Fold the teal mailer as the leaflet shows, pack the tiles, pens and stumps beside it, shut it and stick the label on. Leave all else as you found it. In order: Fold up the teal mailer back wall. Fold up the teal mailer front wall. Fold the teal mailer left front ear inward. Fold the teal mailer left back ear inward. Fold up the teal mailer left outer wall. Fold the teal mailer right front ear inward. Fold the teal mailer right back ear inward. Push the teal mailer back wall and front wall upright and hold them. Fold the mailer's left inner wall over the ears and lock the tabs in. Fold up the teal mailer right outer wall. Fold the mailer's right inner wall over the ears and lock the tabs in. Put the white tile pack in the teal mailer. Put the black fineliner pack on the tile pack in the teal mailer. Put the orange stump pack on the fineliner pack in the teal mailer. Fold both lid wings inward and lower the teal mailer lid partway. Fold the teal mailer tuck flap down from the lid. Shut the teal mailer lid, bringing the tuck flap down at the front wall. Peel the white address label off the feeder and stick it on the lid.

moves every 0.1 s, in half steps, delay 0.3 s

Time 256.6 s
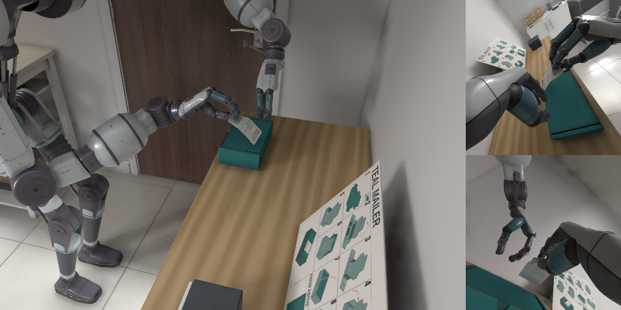C537 R500659512589536472535407489000t522552652i530568654m506568654e353687463 L524663526500600500512500599023t521464653i530420654m506420654e464558625

hold
R498500501
hold
R501504502
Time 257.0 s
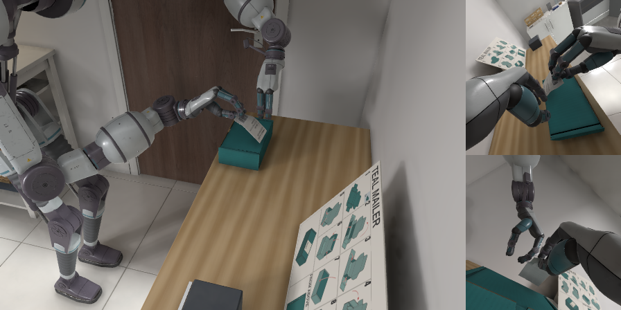C537 R503660515589537472535407489000t522551652i530568654m506568654e355687465 L524663526500600500512500599023t521464653i530420654m506420654e464558625

R501508502501498502500
R500516506501496502500 L499502496
R499524509502496501500 L495504489
R495532510502496499500 L488510474
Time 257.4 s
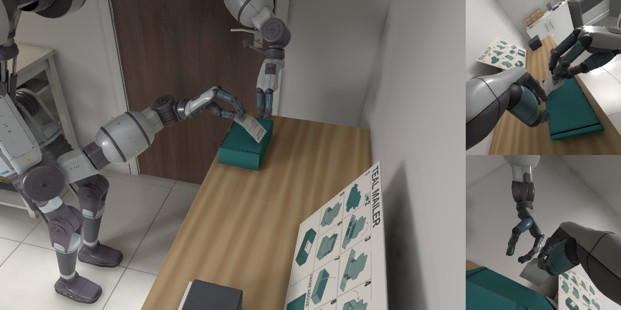C537 R503660515589537472535407489000t522551652i530567654m506568653e355687465 L524663526500600500512500599023t521464653i530420654m506420654e464558625

R488534510500496500500 L482518462500502500500
R483534507 L479524452
R483530505 L478526448
R485524505 L480528454
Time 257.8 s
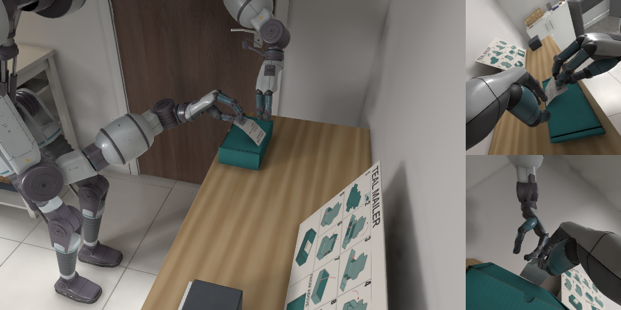C537 R503665517589538475536407489000t522551652i530567654m506568653e354687465 L523663524500600500512500599023t521464653i530420654m506420654e464558624

R489518504 L484532467498500499500
R492510502 L490534480
L495532491
R499502502 L496526495500500500500
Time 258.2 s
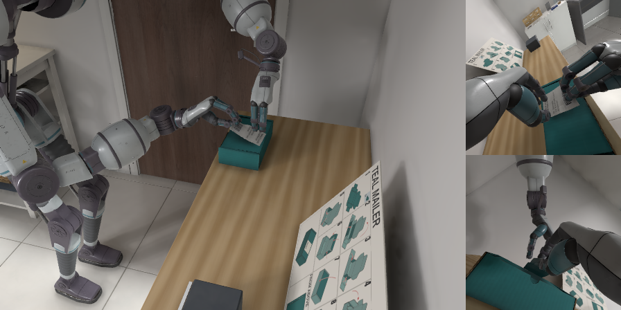C537 R499671519589538476536407490000t522551652i530567654m506568653e350687464 L518670513500600500513500599023t521464653i530420654m506420654e467560616

L499518498
R500500500t501503499i500498499 L500512500
Rt500501500i500499500m500499500
Rt500499500i500501500m500501500
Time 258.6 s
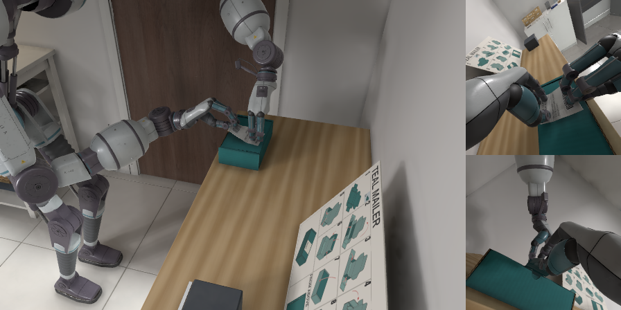C537 R498672519589538475537407490000t522551652i530567654m506568653e350688464 L517675511500600500513500599023t521464653i530420654m506420654e468563615

Ri500501500 Lt499501500
Rt500499500i500502500m500502500
Rt500499500i500502500m500502500
Rt500495500i500505500m500505500
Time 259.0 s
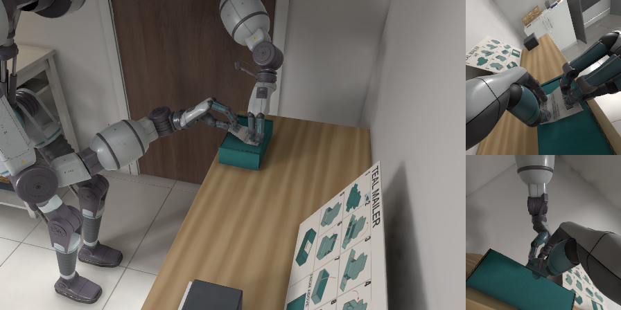C537 R498672519589538475537407490000t522550653i530568654m506568654e350687464 L517676511500600500513500599023t522464653i530420654m506420654e468564614

Rt500490500i500507500m500507500
Rt499489500i500507500m500506501
Rt499490500 Li500499501
Rt499493500
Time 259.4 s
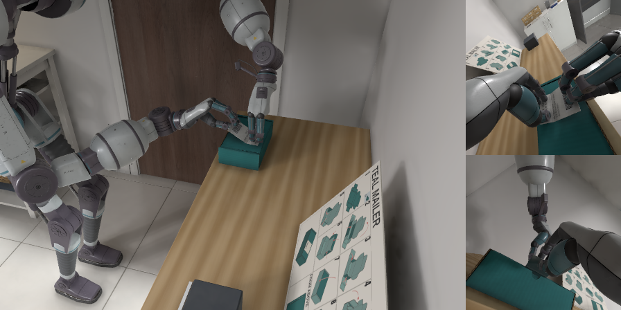C537 R498672519589538475537407490005t522546653i530572654m506572653e350688464 L517676511500600500513500599023t522464653i530420654m506420654e468564614

hold
Lt498501500
Rt499499501
Rt499500501
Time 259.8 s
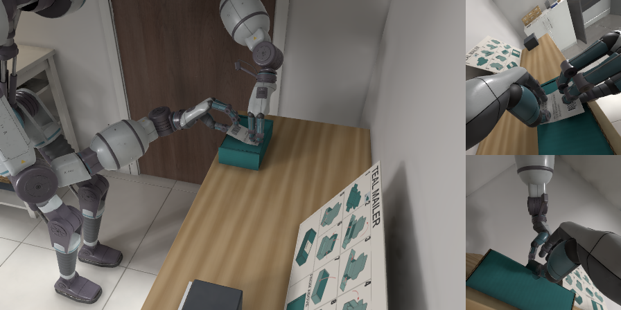C537 R498672519589538475536407490021t522535653i530577654m506577654e350688464 L517676511500600500513500599023t522464653i530421655m506420654e468564615

Rt499501501 Li501498500
Rt499502500
Li501497500
R500500500t499502500
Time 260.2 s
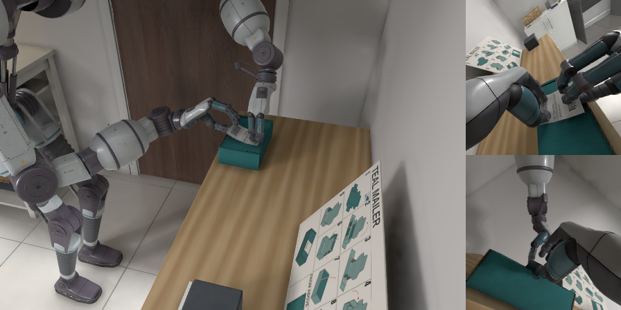C537 R498672519589538475537407490022t522535653i530577654m506577654e350688464 L517676511500600499513501599023t522464653i530421655m506420654e468564615

R496498501t498502500
R488494502 Lt498501501i499499501
R475490506t498502500
R459486509 L500508500
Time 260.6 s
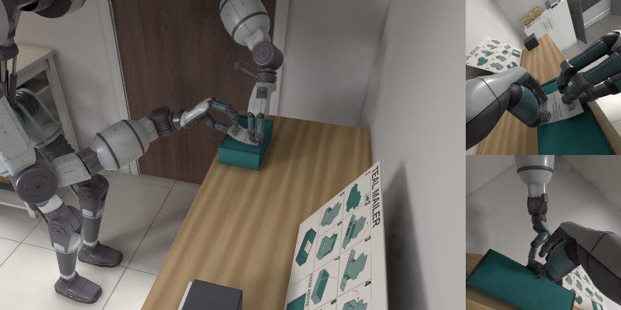C537 R498672519589538475536407490019t522537653i530577654m506577654e350688464 L517676511500600500513500599024t521464653i531419654m506420654e468564615

R445486511t500504499
R433482506t500502499i500502500m499503500e452506488 Li500500499
R424476496t500498498i500506500m499507500e443504478 Lt496501500
R420470479t500491499i500509500m500510500e436502469 L501508502i500501500
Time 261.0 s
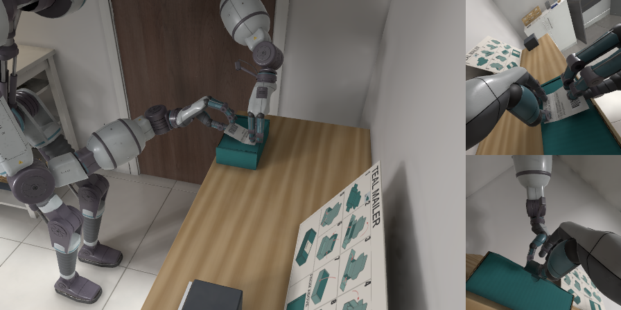C537 R493670520589538475536407490021t520536654i530577654m506577654e344688463 L516675511500600500513500599024t522464654i530419655m506420654e468563614

R422464463t500486499i500511500m500511500e432500462 L499502502
R422462457t500483499i500511500m500511500e432496456 L493494504
R424462456t501481499i500511500m500511500e436492455 L483486507t499502500
R434466464t501481499i500511500m500511500e444490461 L473484508
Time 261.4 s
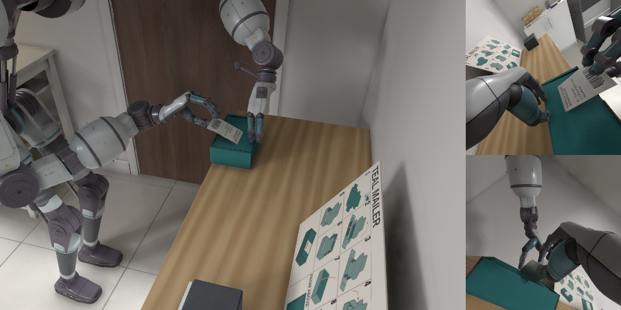C537 R477665518589538476537408490032t521533653i530584654m506585654e331689457 L516675511500600500513500599024t521464654i530419655m506420654e468563614

R452474473t501482499i500511500m500511500e460490473 L464494511t502500499
R472484484t501483499i500511500m500511500e476494484 L466506513
R489494493t501486499i500511500m500511500e490498495 L478516509
R499502498t501489499i500511500m500511500e498500501 L489520504
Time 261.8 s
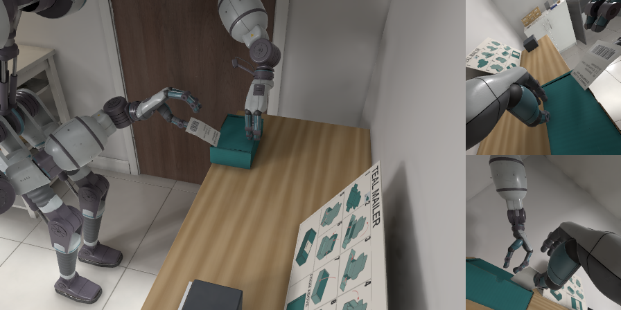C537 R463658511589538476537408490064t521513652i530597654m506597654e321688450 L513673512500600500513500599025t519465654i530420655m506420654e467561617

Rt500489499i499511500m500511500e501500502 L494518502
Rt500493500m500507500
Rt499497501 L496500501
Rt499502501i500501500 L490492503
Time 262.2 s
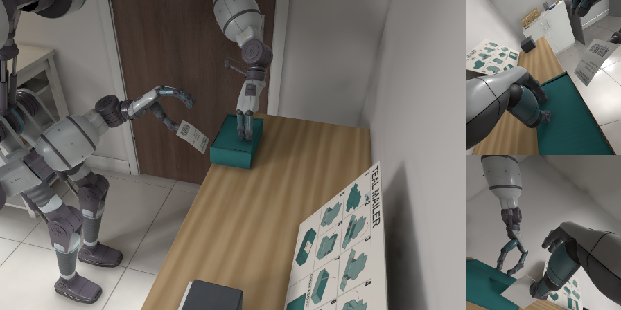C537 R460656508589538476537407490100t523493651i530613655m506613655e318687448 L508676513500600499513500599024t521465653i530420655m506420654e466560620

R500500500t499504501 L481484508
Rt500505501 L472484511
Rt500506501 L462494512e489496526
Rt500506501 L466506511e491506524
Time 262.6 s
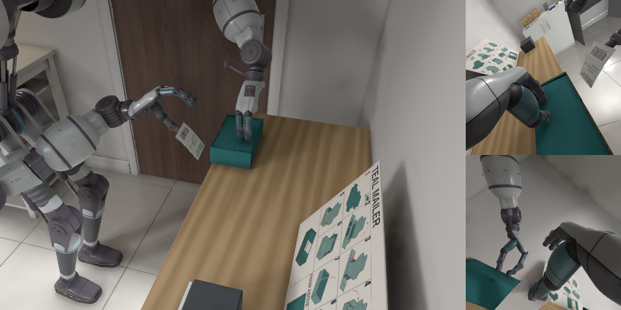C537 R460656508589538476537407490109t522489651i529618655m506618655e318687448 L506675514500600499513501599024t521465653i530420655m506420654e465558621

Rt500505501 L478518509e496514514
Rt500504501 L490518503
L494520502
L498506499
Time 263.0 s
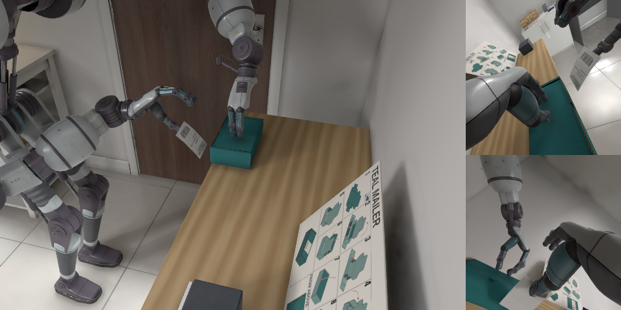C537 R459656508589538476536407490102t522496653i530618655m506618655e318687448 L500674516500600500513500599024t521465653i530420655m506420654e464558625

L498498501i500499500
Rt499500500 L499484502
L502464506
L501450518t500504501i500496500m500496500e484480530
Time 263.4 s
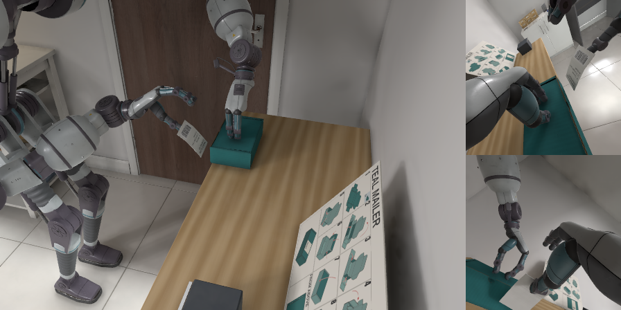C537 R459656508589538476536407490099t522499653i530618655m506618655e318687448 L499676516500600499513501599024t521465653i530421655m506420654e464559626

L504446539t500507501i500493500m500493500e474492552
L505446563t500510500i500490500m500490500e464494567
Rt500499500 L508446579t500511500i500489500m500489500e458492574
L509448589t500511500i500489500m500489500e451500580
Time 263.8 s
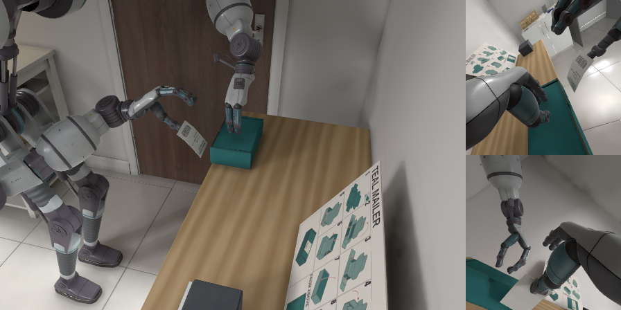C537 R460656508589538476536407490099t521499653i530618655m506618655e318687448 L499669519500600500513500599028t521466653i530418655m506418654e461556632

L508452594t500512500i500489500m500489500e446514584
L511448591t500512500i500489500m500489500
L507454586t500512500i500489500m500489500
L508460573t500511500i500489500m500489500
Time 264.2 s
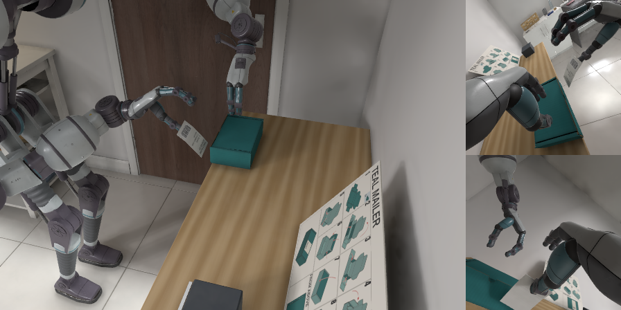C537 R459656508589538476537408490100t521498653i530618655m506618655e318687448 L500659533500600499513501599051t521478653i530406655m506406654e453555644

L506472553t500511500i500489500m500489500
Rt501500500 L505482530t500510500i500490500m500490500
L502494512
L502498501
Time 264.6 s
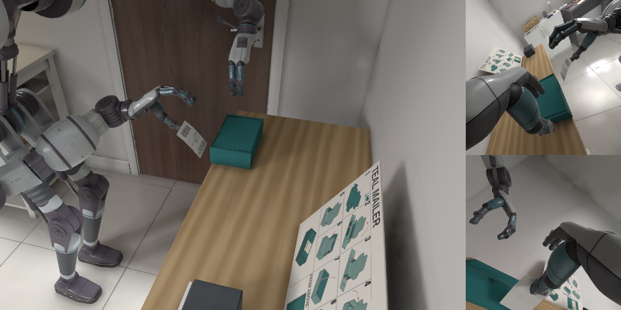C537 R459656508589538476536407490100t521498653i530618655m506618655e318687448 L502649551501600499513501599080t521492653i530392655m506392654e443556658

hold
hold
hold
R502496501i500497500m500497500 L499502498t500498500i500502500m500503500
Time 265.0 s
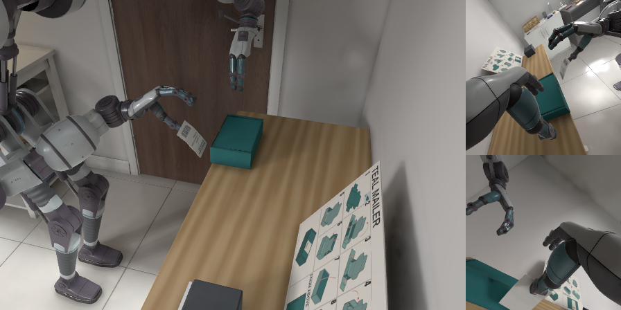C537 R459656508589538476537407490100t522498653i530618655m506618655e318687448 L502647555500600499513501599100t521502653i530382655m506382654e441556660

R507492502i500493500m500493500 L503504495t500494500i500505500m500507500
R511484503501500502500i500490500m500490500 L505508490t500491500i500508500m500510500
R514478504i500490500m500489500 L509510487t500490500i500510500m500511500
R516474505501500502500i500490500m500489500 L508510485500498500500t500490500i500510500m500511500
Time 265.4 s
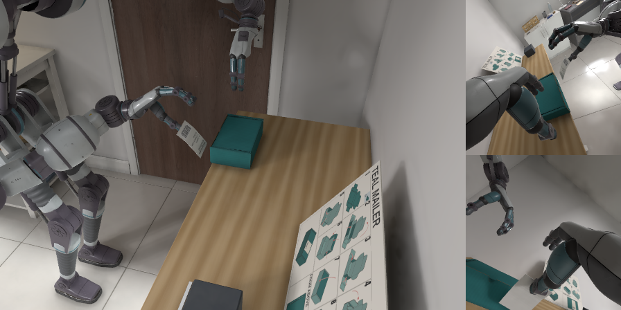C537 R460656509589538476536407490099t522498653i530617655m506616655e319687449 L502647554500600500513500599097t521501653i530383655m506383654e441556660

R516474505501500502500i500489500m500489500 L510510484t500490500i500510500m500511500
R519474507501500502500i500489500m500489500 L509510483t500491500i500510500m500511500
R519476507501500502500i500489500m500489500e528504510 L509512483t500491500i500511500m500511500
R525480507i500489500m500489500 L508512485t500491500i500511500m500511500
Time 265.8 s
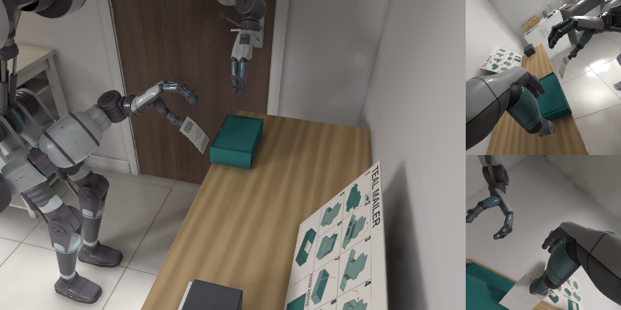C537 R463651509589539476538408489085t522498653i529604655m506603655e322688452 L504649552500600500513500599072t521489654i530395655m506397655e444556657

R530488508501498502500i500489500m500489500 L508512485500498500500t500491500i500511500m500511500
R535496510t499500500i500489500m500493500 L509510483t500490500i500511500m500510500
R537502512i500495500m500495500 L509512483t500490500i500507500m500505500
R540502513i501500500m500499500 L510512484t500494500m500501500
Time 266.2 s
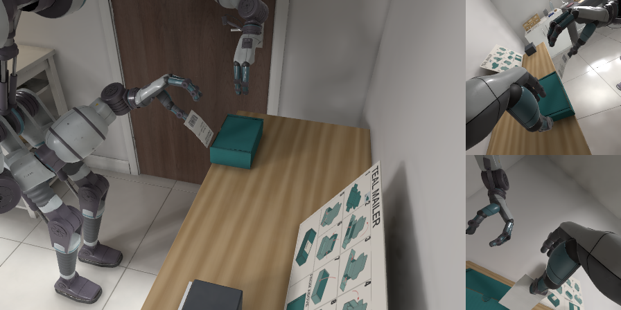C537 R467647511588540476539408489073t522498653i529591655m506591655e327689454 L506651549500600500513500599051t521479654i530407655m506409655e446557655

R541502512t500508501i500498499m500498499 L510512484500498500500t501494498i500506498m500504499
R541504512t501517501i500491497m500496498 L507512483t500499500i500503500m500502500
R540504513500500500500t501527500i500485495m500493497 L507512483t500497500
R539504511t501523500i500487496m500494498e537496512 L510510484t500493499i500504499m500501499
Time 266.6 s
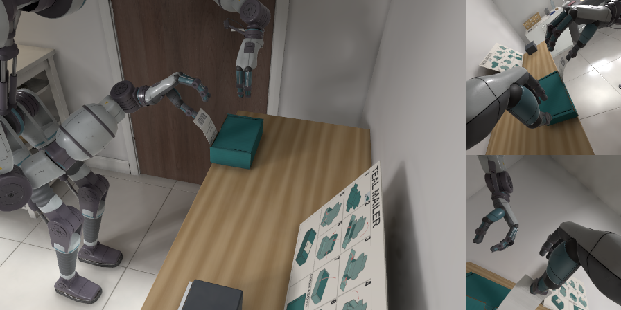C537 R475647513588541476539409489065t521498653i530583655m506583655e335689459 L508654545500600500512500599030t521468654i530418655m506418655e449558650

R537506512t501523497i500485497m501488498e534496508 L510510484t500499500i500499500m500499500
R532510509t501520496i499484498m501484499 L509510483500498500500t499500500i500499500m500499500
R526514509t501517495i499484498m501483499 L509512483t500502501
R521518506t498501501i500513506m499509503 L510512484i500499500
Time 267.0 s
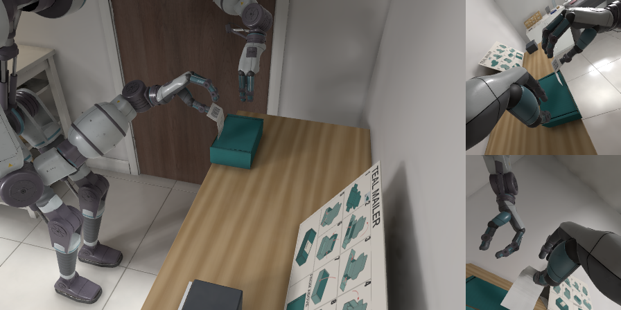C537 R484648516588541476539409489027t522525654i530568650m506576652e343688462 L510656541500600500511500599020t522463653i530423654m506421654e452559647

R518520505i501527506m499517503 L508512485
R516522505t498496503i501527504m499519502 L507510483
R514522506t499497502i501512501m500508501 L509510483
R514524506i500501499 L509510483500498500500
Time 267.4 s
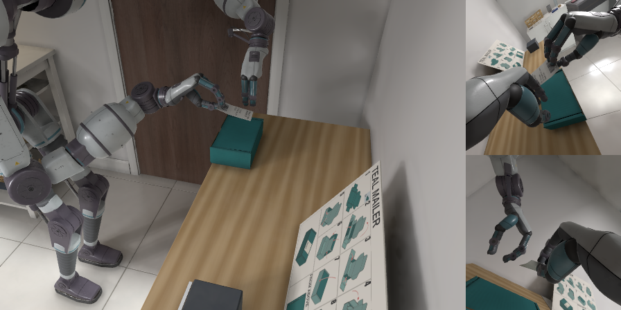C537 R489650517588541476539409489001t523539651i529558651m507563652e345688463 L511658538500600500510500600024t521464653i530420654m506420654e454560644

R514522504 L510512484
R511516503i500498500 L508510485
R507510502t500501500 L508510485
Rt501502499 L507506489
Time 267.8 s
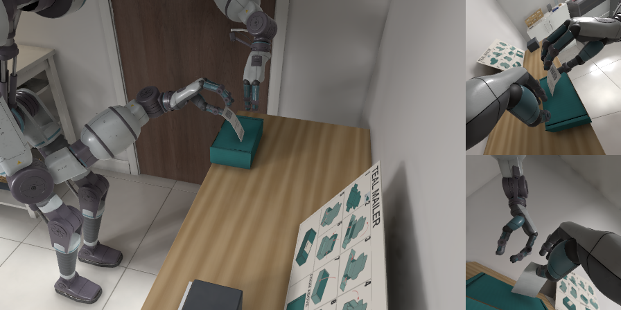C537 R492656518588541476539409489027t521534654i530581655m506581655e347688464 L513661534499600500509500600024t521464653i530420654m506420654e457561640

R500502500 L504504493
hold
hold
hold
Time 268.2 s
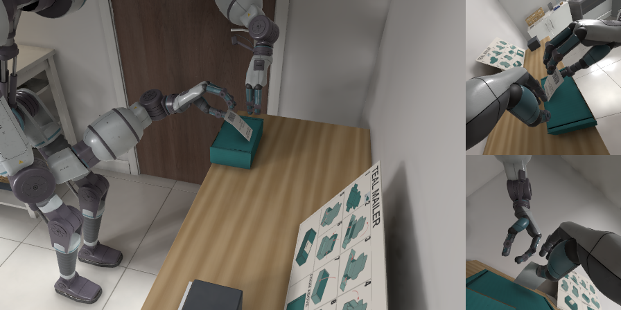C537 R494657518588541476539409489025t521535654i530580655m506581655e347688465 L515662532499600500509500600024t522464653i530420654m506420654e458562637

hold
R500498500501502498500 L500502500
R502494499503504495500
R505492496505506494500
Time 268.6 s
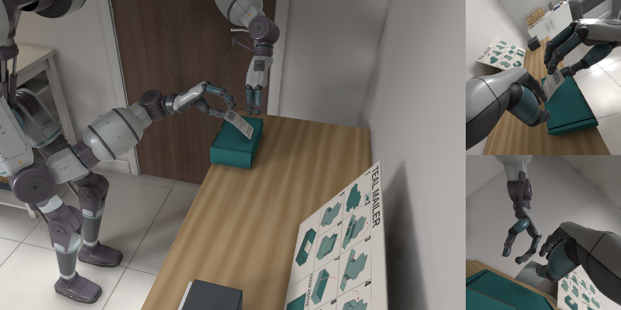C537 R494657518588541476539409489024t521536653i530580655m506581655e347688465 L515662532500600500509500600024t522464653i530420654m506420654e458562637

R507492496506508494500
R507494496t500500499
R508498498
R505500496500502500500
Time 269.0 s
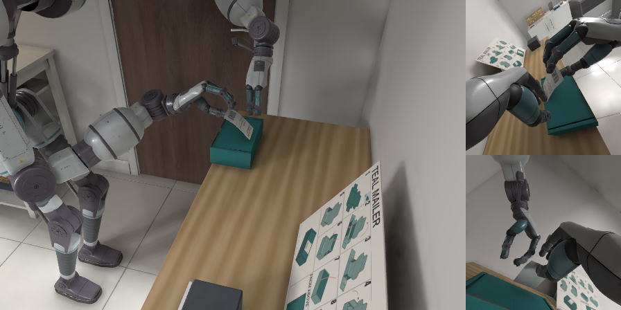C537 R494656518589539474536408486024t521536653i530580655m506581655e348688467 L515663532500600500509500600024t522464653i530420654m506420654e458562637

hold
hold
hold
Rt500500501
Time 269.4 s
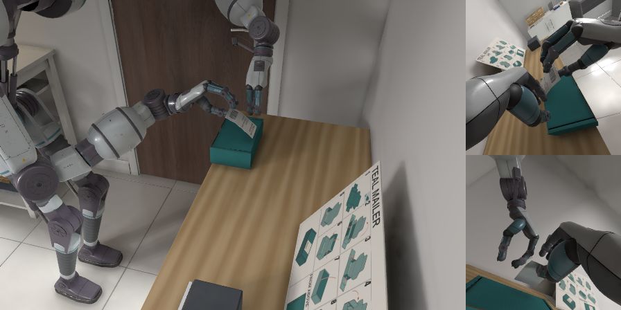C537 R496656517589538473535408484024t521536653i530580655m506581655e349688468 L515663532500600500509500600024t522464653i530420654m506420654e458562637

hold
R500502500t500499501i500501500
R498506501
R496512501t500499500
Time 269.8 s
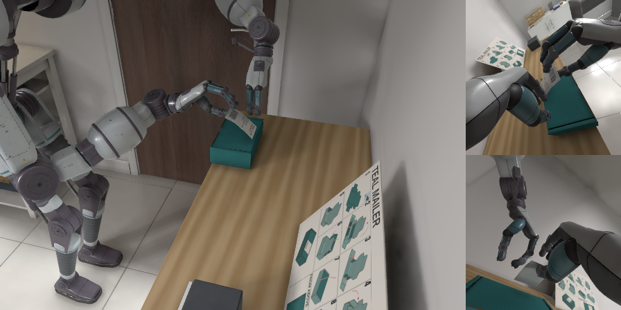C537 R495656517589538473534408484024t521536653i530580655m506581655e349688468 L515663532500600500509500600024t522464653i530420654m506420654e458562637

R496522501
R494528502 L499500498
R492532502e495500489 L497504490
R489532504 L493508477
